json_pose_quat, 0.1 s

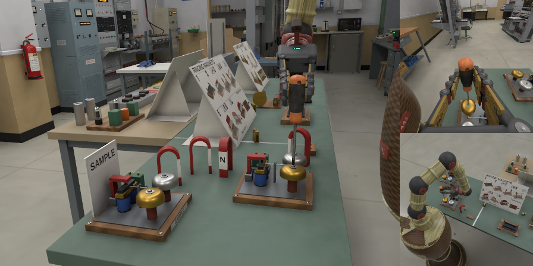R 398 36 245, 3 92 -39, 100 -4 0, 32. Base. Camera 444 798 400, 21 -93 -31, -98 -20 -5
{"arm": {"position": [0.398, 0.036, 0.245], "rotation": [0.383, -0.599, -0.579, -0.400], "gripper": 0.032}, "base": [0.000, 0.000, 0.000]}

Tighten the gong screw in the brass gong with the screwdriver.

{"arm": {"position": [0.396, 0.036, 0.243], "rotation": [0.348, -0.654, -0.519, -0.425], "gripper": 0.000}}
